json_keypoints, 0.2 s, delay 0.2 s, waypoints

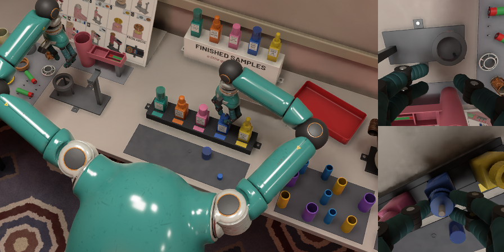R 484 -100 109, 1 0 -100, -44 -90 -1, 20, tips 0 -19 145, 12 18 146, -12 17 147. L 456 482 183, 0 0 -100, 17 99 0, 28, tips 0 23 146, 12 -22 147, -12 -22 146. Base. Camera -477 -301 1520, 52 18 -84, 35 -94 2
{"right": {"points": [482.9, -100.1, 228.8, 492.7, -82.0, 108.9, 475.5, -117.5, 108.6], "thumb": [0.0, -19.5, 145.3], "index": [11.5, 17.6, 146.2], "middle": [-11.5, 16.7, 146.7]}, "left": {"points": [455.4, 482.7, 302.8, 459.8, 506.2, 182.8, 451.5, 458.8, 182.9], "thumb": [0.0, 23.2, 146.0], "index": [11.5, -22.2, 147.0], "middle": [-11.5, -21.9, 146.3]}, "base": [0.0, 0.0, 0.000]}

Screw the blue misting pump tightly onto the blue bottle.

{"right": {"points": [483.3, -99.5, 228.0, 492.0, -90.3, 108.0, 476.5, -109.5, 107.9], "thumb": [0.0, -3.0, 138.8], "index": [11.5, 5.5, 142.7], "middle": [-11.5, 3.7, 142.2]}, "left": {"points": [454.7, 482.9, 303.9, 459.2, 506.9, 183.9, 450.7, 458.4, 183.9], "thumb": [0.0, 23.2, 145.9], "index": [11.5, -21.8, 147.0], "middle": [-11.5, -22.0, 146.2]}, "base": [-0.3, -0.5, 0.000]}
